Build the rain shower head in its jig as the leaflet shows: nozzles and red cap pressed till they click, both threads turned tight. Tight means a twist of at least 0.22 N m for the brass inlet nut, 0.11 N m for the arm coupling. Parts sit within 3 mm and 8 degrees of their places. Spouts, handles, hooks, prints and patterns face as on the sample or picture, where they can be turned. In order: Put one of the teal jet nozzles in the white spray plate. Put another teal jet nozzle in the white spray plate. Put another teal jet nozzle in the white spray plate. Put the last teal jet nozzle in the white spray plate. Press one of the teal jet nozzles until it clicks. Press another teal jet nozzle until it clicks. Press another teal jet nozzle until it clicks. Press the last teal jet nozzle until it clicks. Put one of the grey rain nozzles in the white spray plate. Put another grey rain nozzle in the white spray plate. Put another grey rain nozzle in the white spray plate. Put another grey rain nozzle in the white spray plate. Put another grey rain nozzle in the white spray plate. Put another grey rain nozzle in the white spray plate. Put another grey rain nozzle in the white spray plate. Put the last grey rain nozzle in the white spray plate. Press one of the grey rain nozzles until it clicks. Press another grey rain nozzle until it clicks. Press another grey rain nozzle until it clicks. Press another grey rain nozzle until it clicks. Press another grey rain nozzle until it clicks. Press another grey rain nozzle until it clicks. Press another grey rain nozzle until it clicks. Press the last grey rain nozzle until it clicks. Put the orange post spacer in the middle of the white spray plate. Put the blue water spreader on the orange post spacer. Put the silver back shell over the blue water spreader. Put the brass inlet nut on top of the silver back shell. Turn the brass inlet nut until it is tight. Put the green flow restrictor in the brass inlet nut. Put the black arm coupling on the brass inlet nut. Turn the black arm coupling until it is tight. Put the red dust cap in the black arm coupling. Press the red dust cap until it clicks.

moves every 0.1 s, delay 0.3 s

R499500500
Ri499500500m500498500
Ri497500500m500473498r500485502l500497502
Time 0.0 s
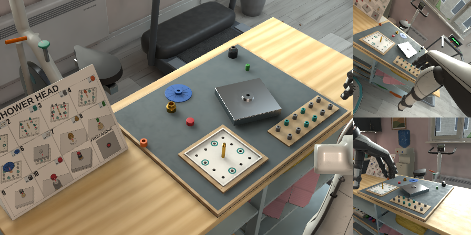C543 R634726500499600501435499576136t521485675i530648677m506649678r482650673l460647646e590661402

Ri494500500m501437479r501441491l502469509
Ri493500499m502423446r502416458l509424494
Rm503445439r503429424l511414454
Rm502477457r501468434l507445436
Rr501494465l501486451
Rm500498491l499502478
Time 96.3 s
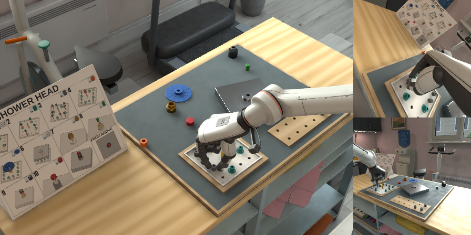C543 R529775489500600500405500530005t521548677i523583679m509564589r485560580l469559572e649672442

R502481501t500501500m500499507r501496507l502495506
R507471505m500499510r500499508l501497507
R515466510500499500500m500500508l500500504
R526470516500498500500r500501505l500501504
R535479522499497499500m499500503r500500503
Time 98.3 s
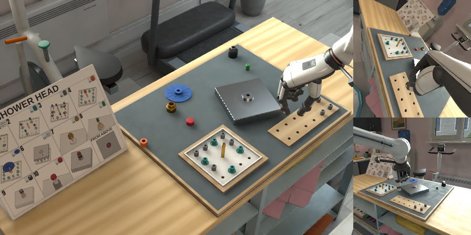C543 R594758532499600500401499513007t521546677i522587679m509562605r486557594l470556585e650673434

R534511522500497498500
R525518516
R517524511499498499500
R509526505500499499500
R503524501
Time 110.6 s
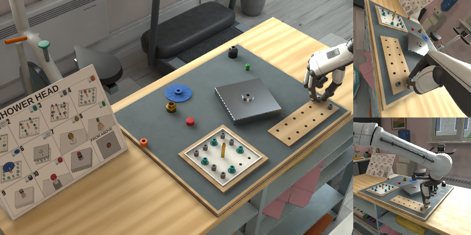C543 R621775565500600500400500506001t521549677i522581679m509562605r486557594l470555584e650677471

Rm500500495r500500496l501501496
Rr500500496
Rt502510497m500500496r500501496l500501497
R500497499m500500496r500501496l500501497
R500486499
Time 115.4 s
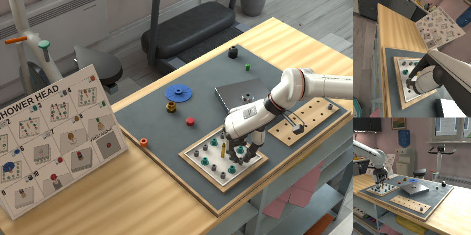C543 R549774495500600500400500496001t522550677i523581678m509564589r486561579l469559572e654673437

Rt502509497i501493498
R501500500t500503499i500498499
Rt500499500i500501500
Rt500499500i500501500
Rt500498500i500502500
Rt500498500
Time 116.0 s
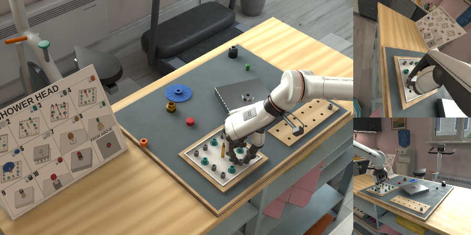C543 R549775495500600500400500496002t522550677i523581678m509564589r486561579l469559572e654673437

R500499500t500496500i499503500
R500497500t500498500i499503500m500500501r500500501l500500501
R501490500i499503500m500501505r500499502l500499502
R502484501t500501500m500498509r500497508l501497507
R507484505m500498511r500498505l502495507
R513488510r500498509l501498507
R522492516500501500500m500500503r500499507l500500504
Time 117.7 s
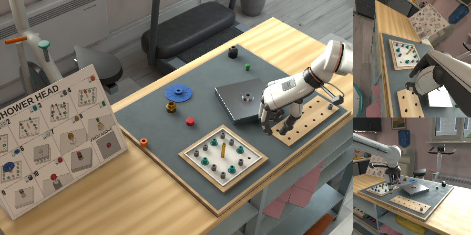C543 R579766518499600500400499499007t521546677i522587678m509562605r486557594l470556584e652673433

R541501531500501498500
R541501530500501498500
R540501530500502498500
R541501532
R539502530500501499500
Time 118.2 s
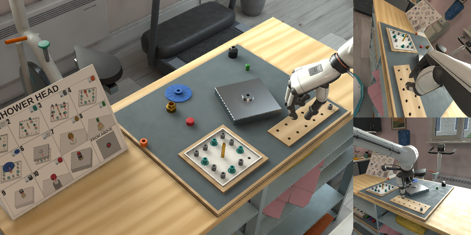C543 R601766535499600500400499502007t521546677i522587678m509562605r486557594l470556584e648672442

R536504527500501499500
R530505522500501499500
R521506516
R514507510
R507510505
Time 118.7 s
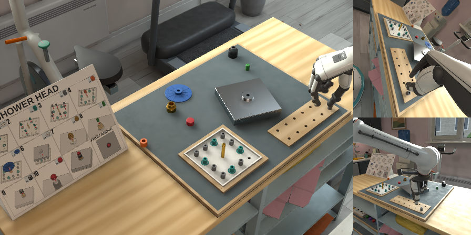C543 R622767552499600500400499504007t521546677i522587678m509562605r486557594l470556584e649674457

R502512501
R499510500
R499507499
R500504499
hold
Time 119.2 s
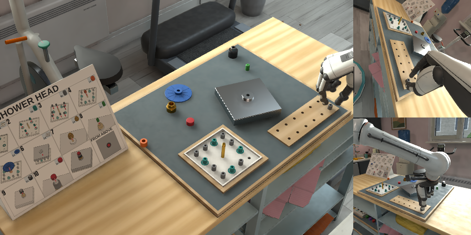C543 R629772557500600500400500505007t521546677i522587678m509562605r486557594l470556584e651675464

hold
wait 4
R499500499
hold
R500499499
hold
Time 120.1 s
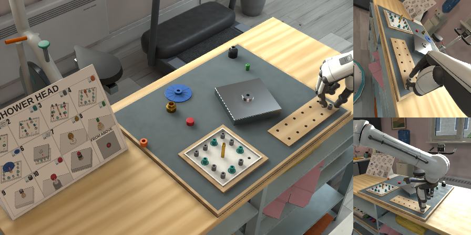C543 R629774557500600500400500505007t521546677i522587678m509562605r486557594l470556584e651675464

Rt500503500i500497500
R500500499t500505500i501495500
R500501499t500505500i501495500
Rt500505500i501495500
Rt500502499i500497499
Rt500506498i500494498m500500498r500500498l500500498
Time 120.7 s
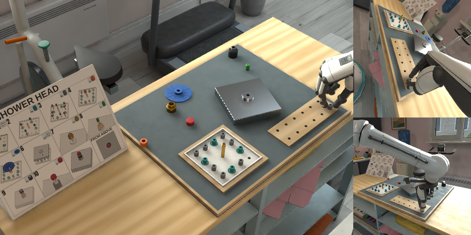C543 R629774557500600500400500505002t522549677i523583678m509562605r486557594l470556584e651675464

Rt501510496i501490496m500500495r500500496l501500496
Rt501511497r500500496l501501496
Rt501511497i502490497m500500495r500500496l501501496
Rm500500496r500500496l501501497
Rm500500496r500500496l501501497
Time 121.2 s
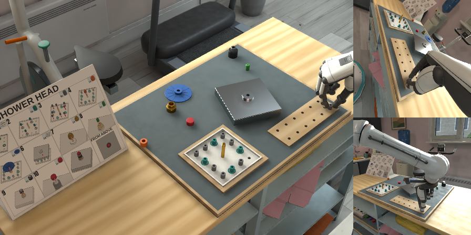C543 R629775557500600500400500505000t522551676i523581678m509562602r486557591l470556581e651675464

Rm500500496r500501496l500501497
R500497499m500500496r500501496l500501497
R500486499m500500496r500501496l500501497
R499475499500501500500i501489496m500500496r499501496l500501497
R494479495m500500496
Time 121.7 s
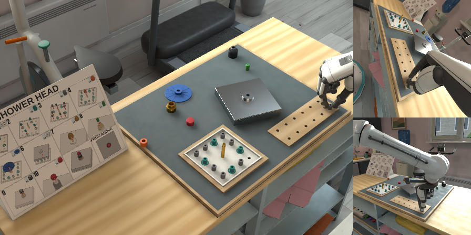C543 R629775557500600500400500505000t522551676i523582678m509563596r486558585l470558576e651675464

R487489490m500501497r499502498l500501498
R478494483
R470494476
R464495472i502490497m500500499r500502499
R461495470
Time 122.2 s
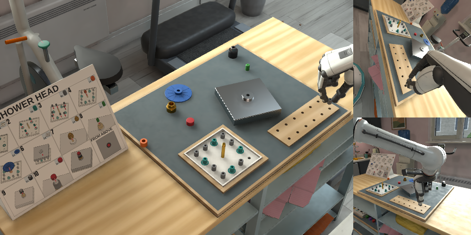C543 R625766554500600500400500506000t522551676i523581678m509563590r486559580l469560572e650674459

R459496469
R459496469
R461498469
R460498468500500501500
R460499469
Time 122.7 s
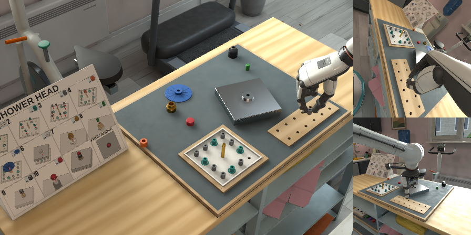C543 R605764538501600500400501506000t522551676i523582678m509564589r486561579l469560572e648672444

R460500470
R459501470
R459501469
R459502468
R460502470
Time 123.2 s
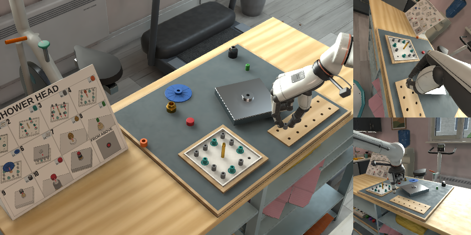C543 R583764521502600500400502506000t522551676i523582678m509564589r486561579l469560572e652673432

R465502474
R471503478
R479504483
R486504489
R493506495
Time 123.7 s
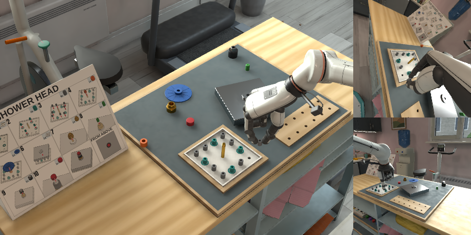C543 R562765504502600500400502506000t522551676i523582678m509564589r486561579l469560572e657674431

R498507499
R501507500500500501500
R501505501
hold
hold
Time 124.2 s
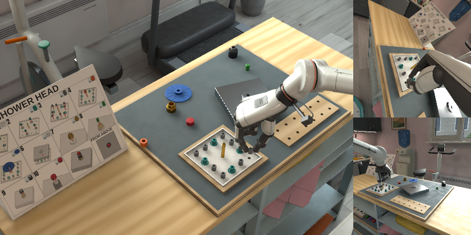C543 R557768500501600500400501506000t522551676i523582678m509564589r486561579l469560572e658673432

hold
hold
hold
R501500500
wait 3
R500505502
R499511503
R499511502
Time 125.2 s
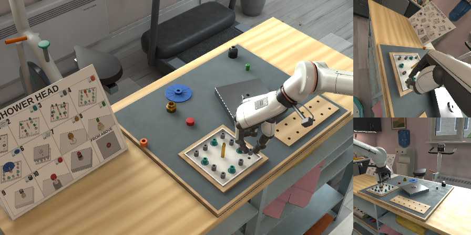C543 R557770500500600500400500506000t522551676i523582678m509564589r486561579l469560572e657673432

R499507500
R500506500
R501505500
R501505500
R501505500
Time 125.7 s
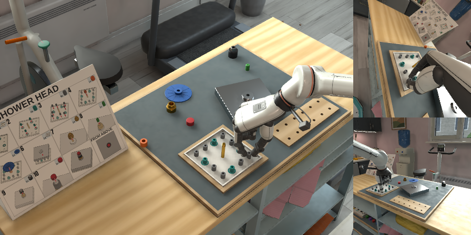C543 R556774501500600500400500506000t522551676i523581678m509564589r486561579l469560572e656673434

hold
hold
R501501500
R501498500
R501497500
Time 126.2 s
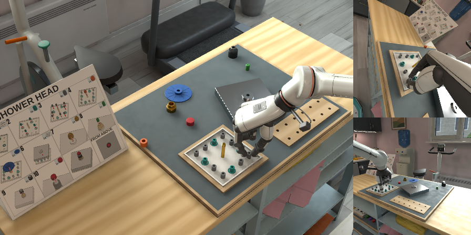C543 R556774501500600500400500506000t522551676i523581678m509564589r486561579l469560572e656673434

R502498499
hold
R501501500
R500504500
R501506500
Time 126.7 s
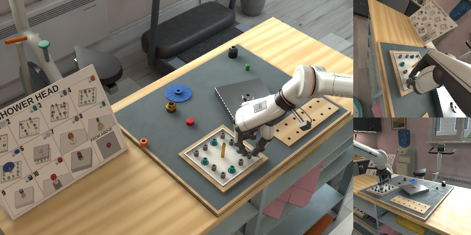C543 R557773501500600500400500506000t522551676i523582678m509564589r486561579l469560572e656673434

R501504500
hold
hold
Rt501505499i500495499
Rt501500500i500499500
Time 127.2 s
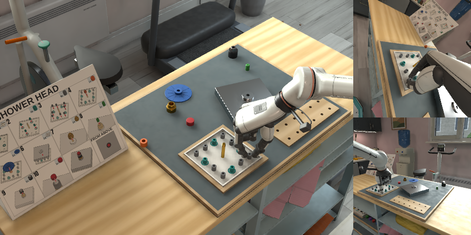C543 R557775501500600500400500506000t522551676i523581678m509564589r486561579l469560572e656673434

R500501500t500499500i500501500
Rt500498500i500502500
Rt500498500i500503500
R501500500t500498500i500503500
Rt500497500
R501497500
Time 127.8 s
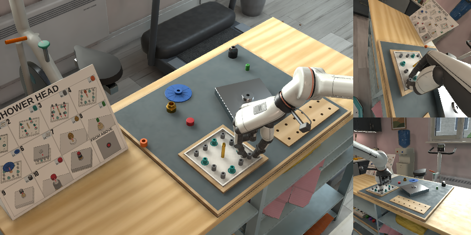C543 R557775501500600500400500506003t522549677i523583678m509564589r486561579l469560572e656673434

R501489501
R501483501t499498500
R501487500t499500500i499501500m500499506r500497504l501498505
R500495500r501496505l500498504
Rm500499511r501497509l500497508
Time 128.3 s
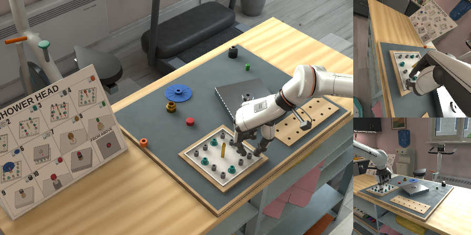C543 R557772501500600500400500506007t522546677i523586678m509564589r486561579l469560572e656673434

Rr500499505l500499505
R500499501t500503500i500496500m499500510r499500509l501498508
R499497506t500505500i500494500
R497495512i500494500
R491496520t500504500i501493500r500500501
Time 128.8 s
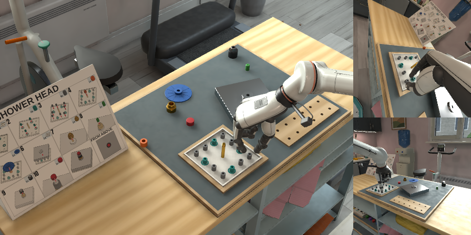C543 R557770501500600500400500506007t521546677i522587678m509562601r486557588l469557580e657673433

R485499525t500504500i501494500
R481500525t500504500i501493500
R479500519t500504500
R482501512t500504500
R488504506t500505500
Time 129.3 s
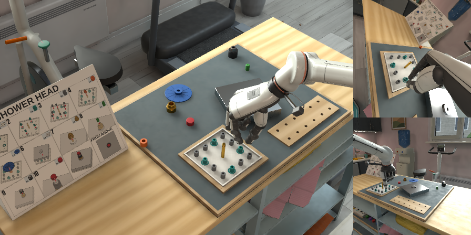C543 R552769510501600499400501505000t521553677i523577679m508562606r486557594l470555585e651672439

R494505502t500502499i500497499
R499506500t500504498i501495498m500500497r500500498l501501498
R503508499m501500495r500500496l501501497
R505511499t500504499r500500496l501500496
R508515499m500500495r500500496l500500496
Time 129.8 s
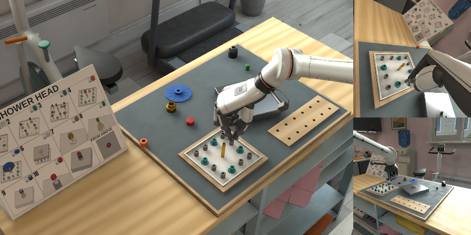C543 R544771515501600499400501506000t521556677i523574679m508562606r486557594l470555585e644673447

R510519498t501506498i501493498r500501497l500501497
R509520498t501511497i502487496m500500496r500501497l500501497
Rt502514495i503482494m500500496r500501496l501501497
Rt501513496m500500496r500501496l501501497
Rm500500496r500501496l501501497
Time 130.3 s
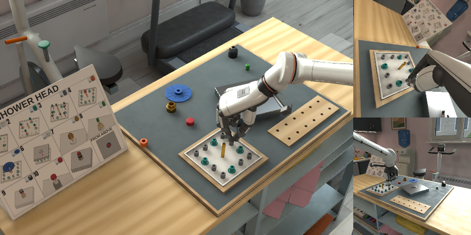C543 R545772515498600501400498506000t522558676i523576679m509562598r486558588l470557579e644672447

R506517499m500500496r499501496l500501497
R502507499m500501496l500501497
R497496501r499501497
R492491507m500501498r500502498l500501498
R489489514
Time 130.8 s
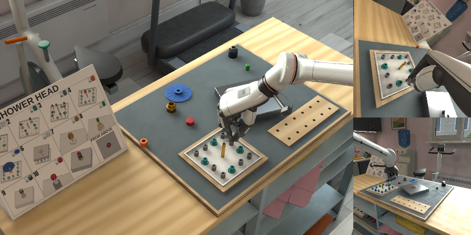C543 R545772515498600500400498506000t521559676i524575679m509562592r486559582l470558574e645672446

R487495517r500502499
R486501515
R491505509
R498506502
R503508499t501506498i501491497m500501497r499501497l500501498
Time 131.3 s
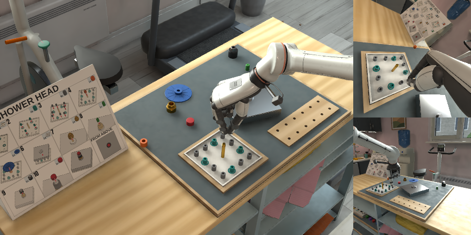C543 R540769521500600500400500506000t521558676i524574679m509564589r486561579l469560572e640673451

R506511498t500501499i500497499m500501499r500501499l500500499
R508515498t500504498i501494498m500499503r500499503l501499503
R509521498t501510497i502488496m500498505r500498505l501498504
R509521498t502514495i503484494m500499503r500499502
R508521499t502514496i503483494m500501499l501500500
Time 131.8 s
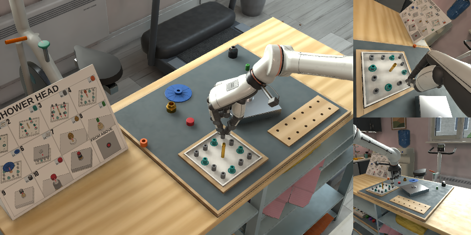C543 R539772522499600500400499506000t521557676i523574679m509565588r486562578l468560571e638674454

Rr500501498l501501498
Rm500501498
R506518499r499501498
R502507499
R496496500
R487491497
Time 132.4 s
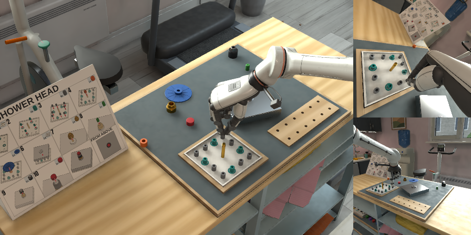C543 R539772522497600501400497506000t521559676i523575679m509564590r486561580l469559573e639673453

R479489492i503484494l500501500
R473492482l500500501
R471497474l500499500
R478501475i502484494l501500500
R489503481t501513495
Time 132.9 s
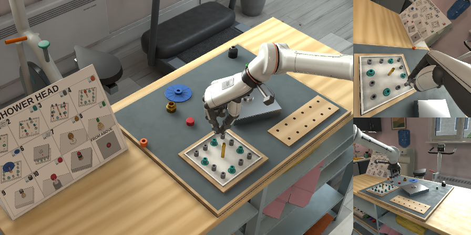C543 R534769520500600500400500506000t521559676i524574679m509564589r485561580l469560572e637674454

R497504490t501509496i501487495m500500498r500501498l500501499
R500506496t500501499i500496499m500501497r500502497l500501498
R504509499t500500499i500497499m500499501r500500501l501499501
R506512499i501497499m500499505r501498504l502498504
R508515499m500498507r501497506l501498505
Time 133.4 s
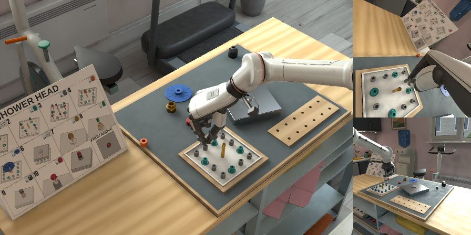C543 R524770509501600500400501506000t521558676i524574678m509564589r485561579l468560572e635674453

R510519498m500499505r500498504l501498504
R509520498t501509498i501494498m500499504r500499503
Rt501514496i502487495m501500500r499500500l501500500
Rt502515495i503486494m500501497r500501497l500501498
Rt501512496
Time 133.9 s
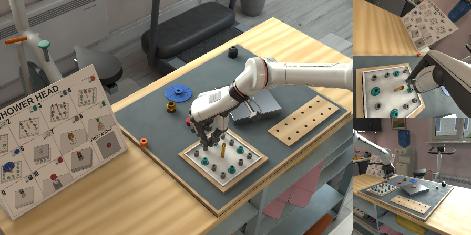C543 R525772509498600500400498506000t521555676i524573678m509563594r486559584l469558576e636674452

R507516498t501507498i501492497r500501498
R503506498t500506499i500493498m500499502r500500502l501500501
R497494499i500492498m500499503r500499503l501499503
R490489496m500499504r500499504
R485489490t501508498i501494498m500500503l501499503
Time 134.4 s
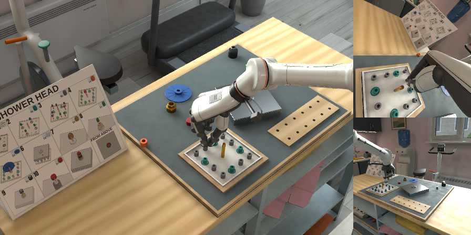C543 R525772510498600500400497506000t521557676i525572678m509563592r486560582l469558574e636674452

R485495486t501509497i501492497l501500501
R486500485t502509497i502490496m500500499r500500499l501500499
R492504490t502510497i502489496m500500498r499500498l500501498
R499506497t502510497i502488496m500500497r499501497l500501498
R504509499t502511497i502487496m500501497l500501498
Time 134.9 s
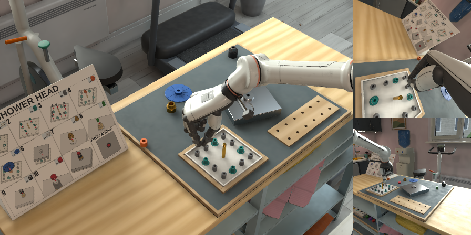C543 R520769505501600500400501506000t521558676i523574679m509562597r486559586l470557578e634674453

R506512500t502508497i502489496m500500496r500501496l500501497
R508516499t501506498i501492497m500501496
R510522498t502512496i502486495m500501498r500501498
R510522498t502513496i503483494
Rm500500499r500501499l501501499
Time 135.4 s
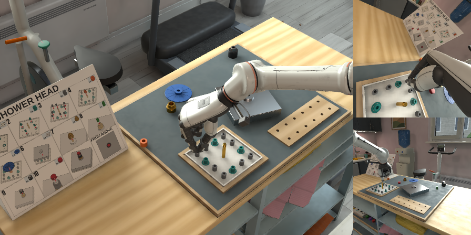C543 R518772503499600500400499506000t521558676i524574679m509563593r485560583l469558575e633674453

Rm500500499
hold
R506520499
R502508499
R498496498
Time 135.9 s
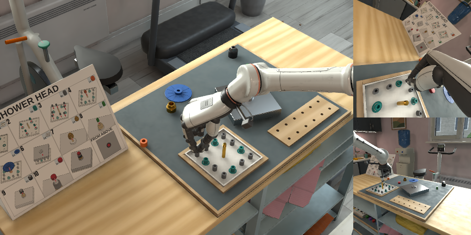C543 R518772503497600501400497506000t521560676i523576679m509564590r486561580l469560573e634674452

R501491490
R507488480r499501499
R519491472
R528497470
R527501478
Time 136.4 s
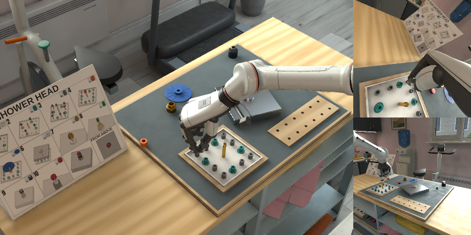C543 R518770500500600499400500506000t521560676i524575679m509564590r486561580l469560573e634674452

R521504488
R512505496
R505507499t501505498i501491497m500501497r500501497l499501498
R503510500t501500499i501496498m500501499r500500499l500500499
R505513500i501496499m500499503r501499502l501499502
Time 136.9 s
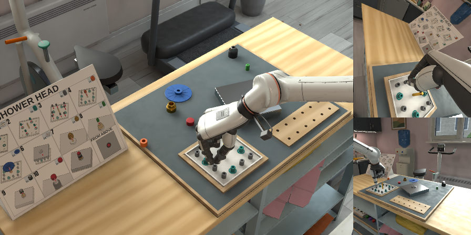C543 R530770489500600500400500506000t521559676i524575679m509564590r485561580l469560572e647672443

R508516499t501501499m500498506r501498505l502498504
R510522498t501507498i501491497m500498506r500498505l501498505
R510523498t502513496i502485494m500500502r500499502l501499502
Rt502514496i503483494m500501498r499501499l500500499
R508522499i503483494m500501497r500501497l500501497
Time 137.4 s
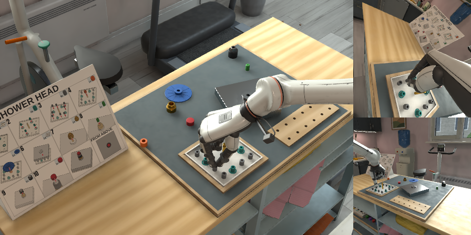C543 R531772489498600500400498506000t521557676i524575679m509563592r486560582l469559574e648672442

Rm500501497
R506520498t501512496i501482493m500501498r500501498
R502508499l501501499
R498496499m500500499r499501499
R502490494m500500499
